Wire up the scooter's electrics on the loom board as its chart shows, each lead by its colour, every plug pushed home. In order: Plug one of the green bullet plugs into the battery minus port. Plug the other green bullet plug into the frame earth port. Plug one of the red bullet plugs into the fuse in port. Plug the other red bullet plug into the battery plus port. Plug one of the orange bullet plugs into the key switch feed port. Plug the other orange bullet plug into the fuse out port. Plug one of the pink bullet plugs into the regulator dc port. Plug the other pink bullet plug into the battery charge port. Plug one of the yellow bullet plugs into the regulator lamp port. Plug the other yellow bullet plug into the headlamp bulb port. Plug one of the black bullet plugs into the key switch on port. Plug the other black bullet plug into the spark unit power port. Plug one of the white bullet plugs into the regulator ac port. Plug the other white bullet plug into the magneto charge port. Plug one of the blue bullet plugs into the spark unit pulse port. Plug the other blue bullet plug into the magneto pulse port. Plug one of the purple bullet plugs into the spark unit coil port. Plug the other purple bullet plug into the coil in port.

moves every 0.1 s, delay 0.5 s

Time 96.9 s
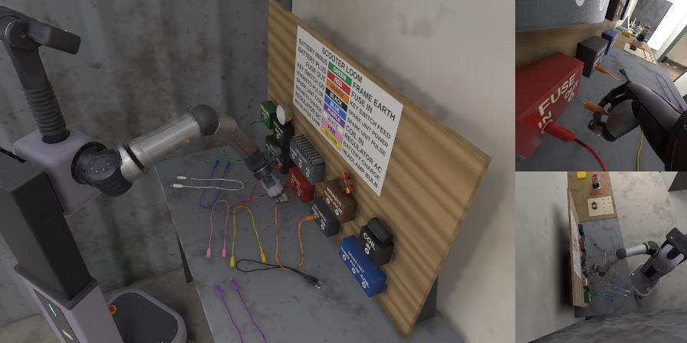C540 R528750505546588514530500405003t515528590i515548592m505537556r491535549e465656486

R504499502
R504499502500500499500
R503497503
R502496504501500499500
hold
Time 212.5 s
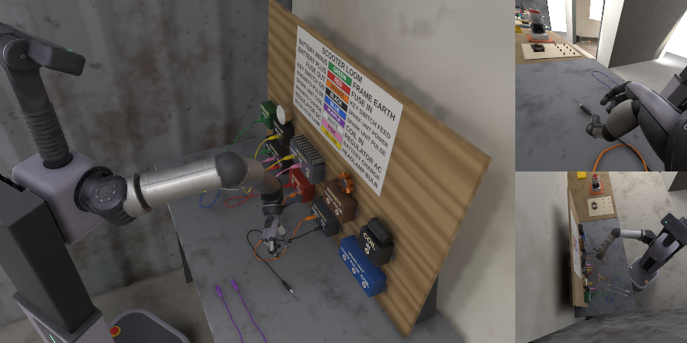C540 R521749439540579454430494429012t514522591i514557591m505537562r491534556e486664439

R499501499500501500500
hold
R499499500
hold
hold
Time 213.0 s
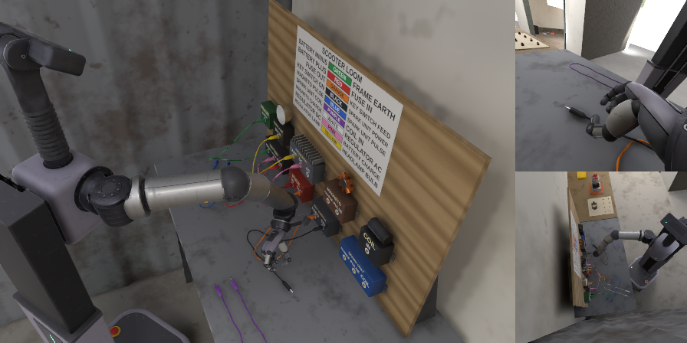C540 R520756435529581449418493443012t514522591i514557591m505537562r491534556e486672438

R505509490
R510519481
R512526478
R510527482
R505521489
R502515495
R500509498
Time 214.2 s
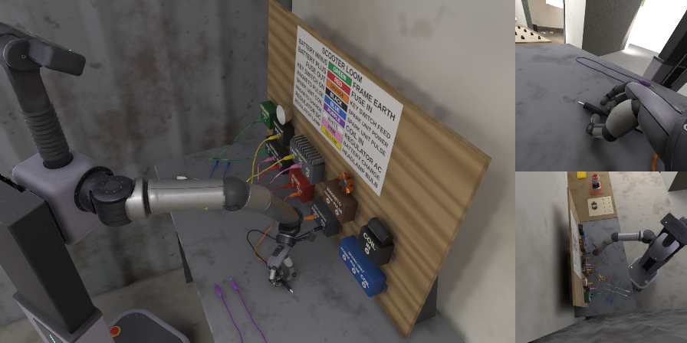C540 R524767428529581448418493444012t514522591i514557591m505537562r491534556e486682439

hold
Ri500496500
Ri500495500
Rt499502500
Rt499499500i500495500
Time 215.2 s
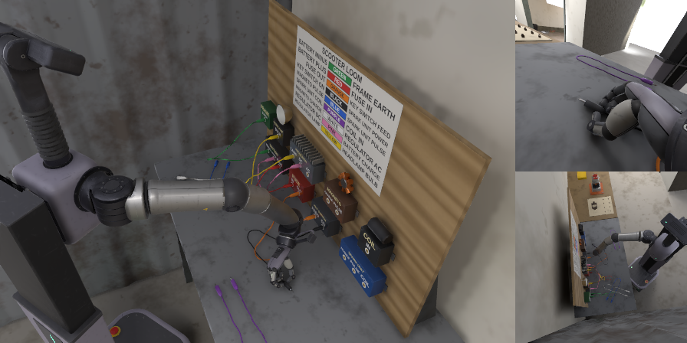C540 R524767428529581448418493444005t515527590i515550592m505536562r491533556e486682439

Rt501515494i503488492m500500497r500500497
R499495500t501510496i502492495
R499486500500499500500t501511495i502490494m500500497r500500498
R500472499500494500500t500507498i500493497r500500498
R501457498501486500500t500506497i498494497m500500497r500500498
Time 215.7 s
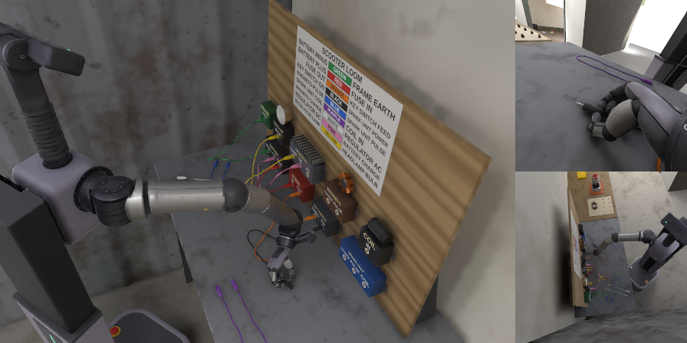C540 R524767428529581448418493444003t515526589i516546591m505536562r492533555e486682439

R503452497501477500500r500500498
R506454497502469500500m500500497r500500498
R509463497503464500500t501507497i501493496r500501498
R512472498503462501500t501506498i501494497m500500498r500501498e495463471
R516480499503461501500m500501498e494470474
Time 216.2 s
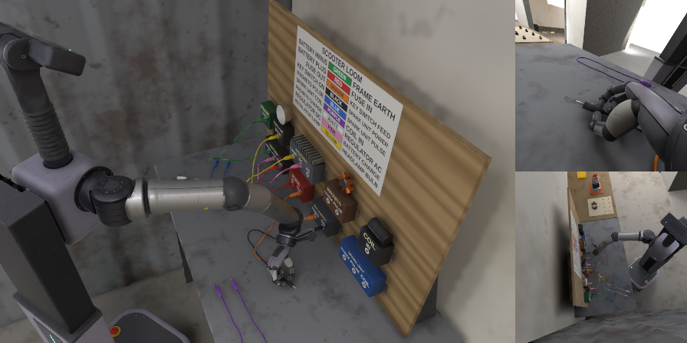C540 R525761428531581450421493439002t514527590i516546591m505536557r492534551e487676436

R520487500502460501500r500501499
R524492501502460501500r500501499
R529497503502460502500
R537502507502460502500
R546507511502461502500
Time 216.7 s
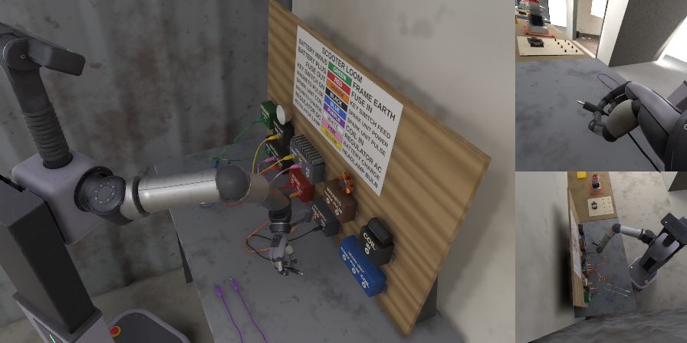C540 R529747427549582472455496411002t514527590i516546591m505537554r492534548e486658424

R551509514502466502500t501507497i501493496r500501499
R550510516501474502500t501509496i502492495
R540508514501483501500t501510495i502491494
R525505509t501511495i502490494
Rt502513494i501488493
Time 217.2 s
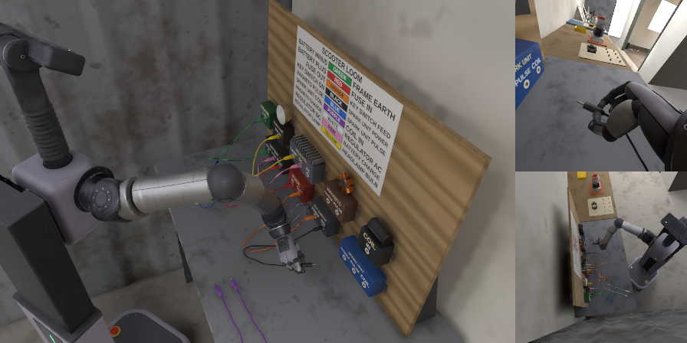C540 R542746430554584502506498400003t514527590i516546591m505538553r492535547e484654418

Rt502512494i501489493
Rt501507497i501493496
Rt501506498i501494497
hold
Rt501506497
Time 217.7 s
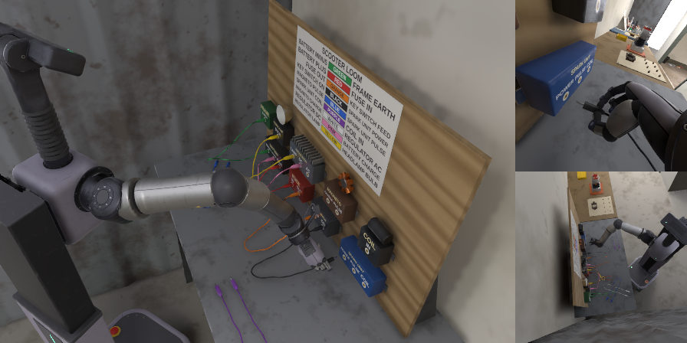C540 R556749435550585515530500404002t514527590i516546591m505538553r491536546e486658420

hold
R501499500499500501500
R505500499498499504500
R507500499497499506500
R508500500498499505500
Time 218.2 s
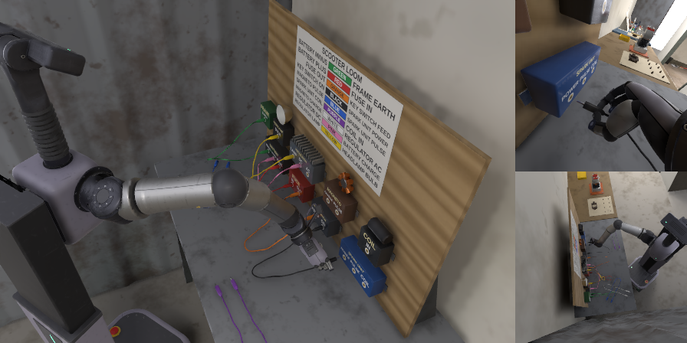C540 R556749435550585516530500405002t514527590i516546592m505537553r491536546e486659420

R507500502
R505500502
R504499502
R503499502
R504498503
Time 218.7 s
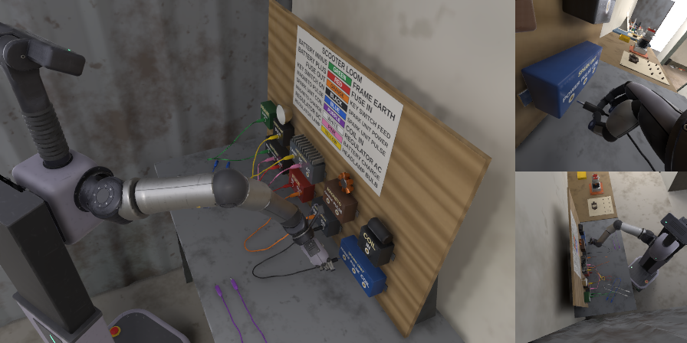C540 R558750435546587514531499405003t514527590i516546592m505537553r491536546e486660421

R504498503500499499500
R503498503
hold
Rt501508497i501493496
Rt501509496i502491494
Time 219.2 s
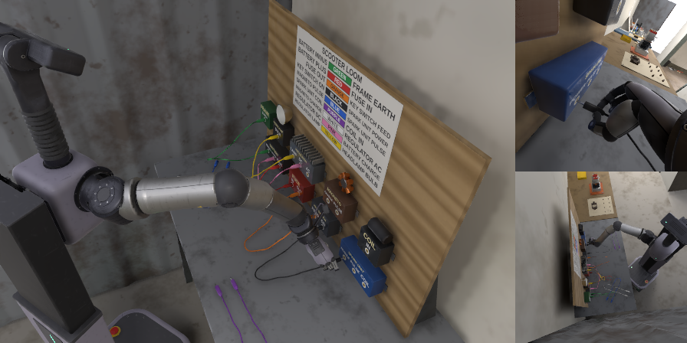C540 R560750435545588514531499405003t514527590i516546592m505537553r491536546e486661422

Rt501511496i502490494
Rt502512495i503489493
Rt502513494i503488492
Rt502514493i503487491
hold
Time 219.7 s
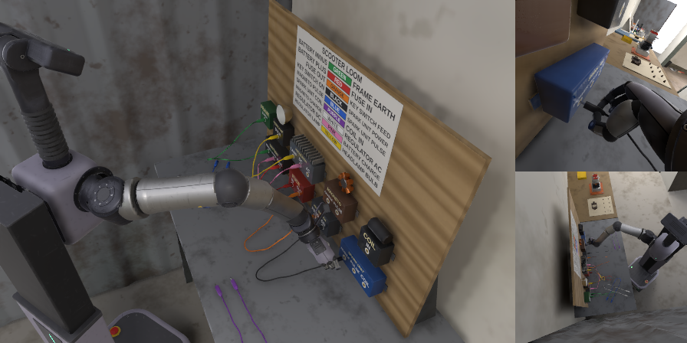C540 R561750436546588515532499405002t514527590i516546592m505537553r491536546e487661423

R500499501502500495500t503520488i504482486r500500501
R500499501504500487500t504523486i505480483
R499499501507500480500t504524485i505478482
R499500501508500475500
R499500502508499477500t504522486i505479483r500500499
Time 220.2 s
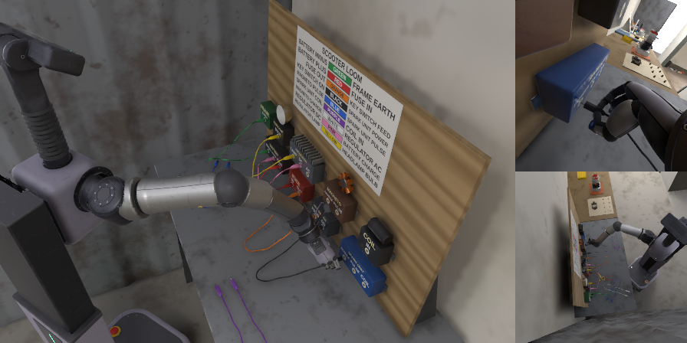C540 R561750436546588515532499405002t514528590i516546591m505537553r491536546e487661423

R501499503t504518489i504482486
R503498505t503515492i503485490m500501499
R505498506t504516491i504483489
R506499507t504519489i504481487
R507499507t504521487i505479484
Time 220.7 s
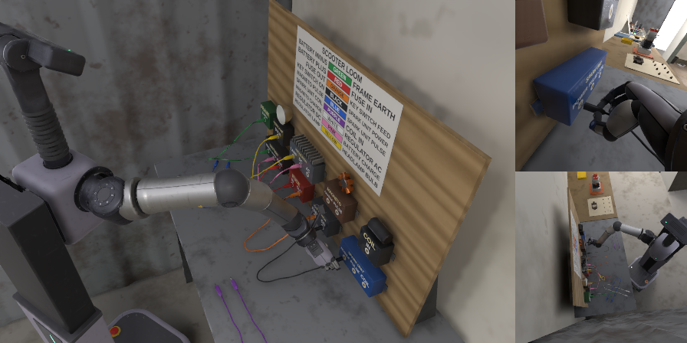C540 R562750436564574520532499405001t513528591i516547592m505537553r491536547e487662423

R508499508t505523485i506478481m500500501
R508499508t505524483i506476479
R508499509
R508499509
R509499510
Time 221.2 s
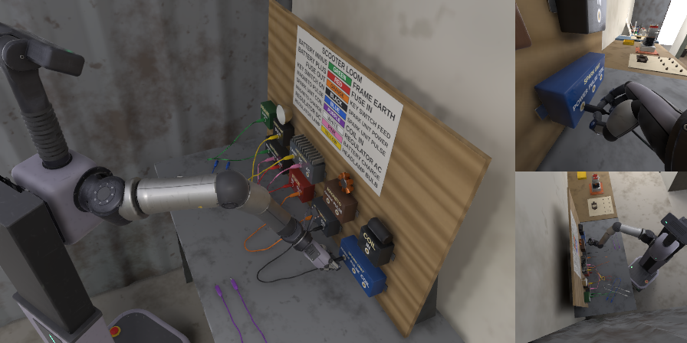C540 R563749437569568523532499405002t513529590i515547593m505538552r491536546e487663424

hold
hold
hold
hold
R504499504
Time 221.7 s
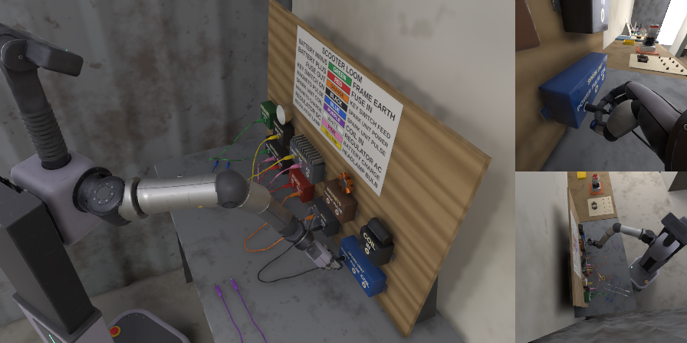C540 R564750438569569522531499405001t512530590i515548593m505538553r491536546e487664425

R500499500
R498499499
R498499498
R498499499500500500500
hold
hold
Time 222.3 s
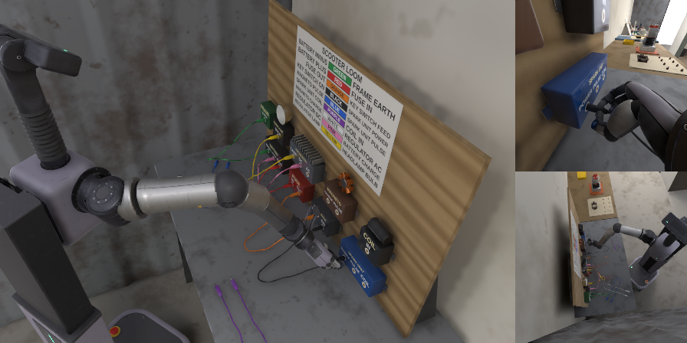C540 R564749438569568523532499405000t511530589i515548593m505538553r491536546e487664425

hold
Rt506521486i506477481m500499501r500500501
Rt504511494i503488491m500499504r500499504
Rt502497499i500503497m500500506r500499506
Rt502492501i499509499m500499508r500498508
Rt502491501i499510499r500498507
Rt501493501i499508500r500499506
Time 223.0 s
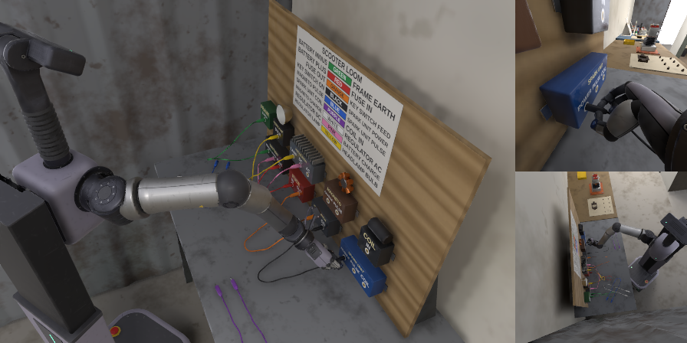C540 R564749438569568523532499405000t512530590i515548593m505538553r491536547e487663424

Rt500498500i500502500m500500502
Rm500500502
R495497499r500500501
R489492499t500501500
R477486503500495500500r500500499
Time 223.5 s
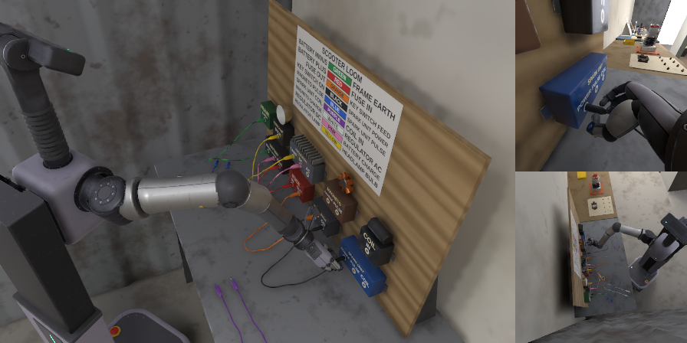C540 R564749437569568523532499405013t515521591i514557591m505536561r492533556e487663424

R462481510500487499500
R449479518500478498500r500500498
R441482526501471497500m500500499
R439486532502468496500
R440490535504467495500
R441493538506467494500
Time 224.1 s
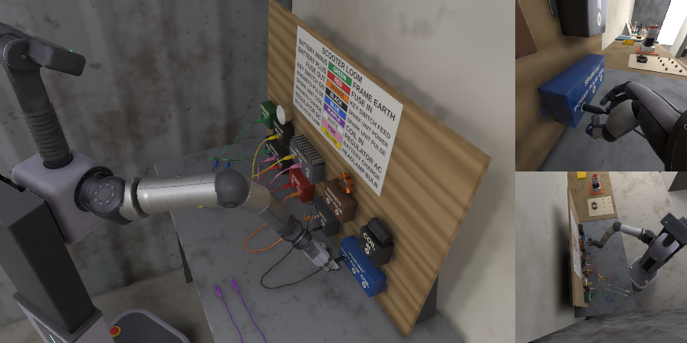C540 R559746438568568525536499407012t514522590i515557591m505536563r492534557e486659420

R443495540508466493500
R443496542509466493500e500508487
R444498543510466493500
R444499544510466494500
R445500545510465495500
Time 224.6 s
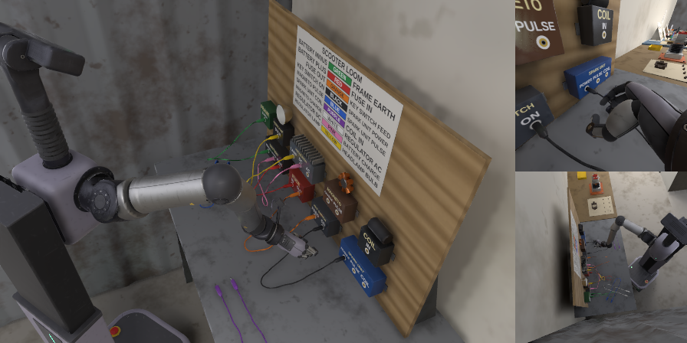C540 R538741448558565549566498425012t515522590i515557591m505536562r492534556e482649413

R445501547510464496500
R444502549508464497500
R444503550506463498500
R444504551503463499500
R445504552499463499500
